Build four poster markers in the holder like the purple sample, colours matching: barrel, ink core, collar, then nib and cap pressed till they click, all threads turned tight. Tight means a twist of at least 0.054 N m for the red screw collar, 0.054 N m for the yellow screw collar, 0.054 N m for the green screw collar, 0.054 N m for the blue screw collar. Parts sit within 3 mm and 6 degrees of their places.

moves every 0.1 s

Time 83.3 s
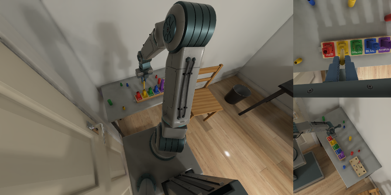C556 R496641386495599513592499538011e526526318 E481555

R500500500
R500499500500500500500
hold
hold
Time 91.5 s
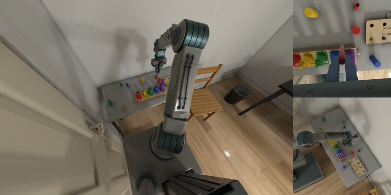C555 R522642412501600501592499539011e536540338 E481555

R450487460
R450487460
R450487460
R451489460
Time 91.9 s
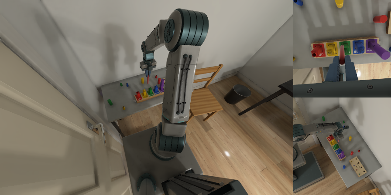C555 R502637395500600500592499539011e527531327 E481555

R452495461
R456503464
R470512476
R485517488e496504507
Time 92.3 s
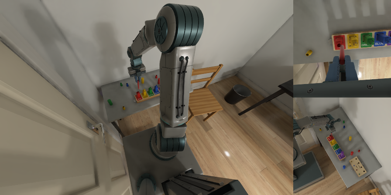C555 R485638381500600501592499539011e520528321 E481555

R496514496
hold
hold
hold
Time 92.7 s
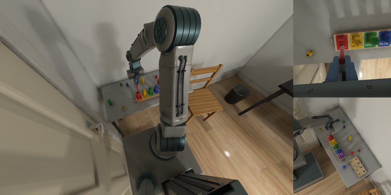C555 R483641380500600500592500539011e520529323 E481555

R500502500
R499505499
R499506498
R500506499
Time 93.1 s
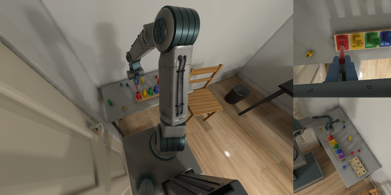C555 R483643380500600500592500539011e520529323 E481555

R500508499
R500511500
R500520500
R500529500
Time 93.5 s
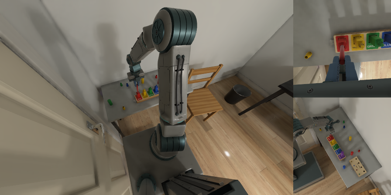C555 R483648380500600500592500539011e519531326 E481555

R500535500
R500536500
R500534499
R500528499
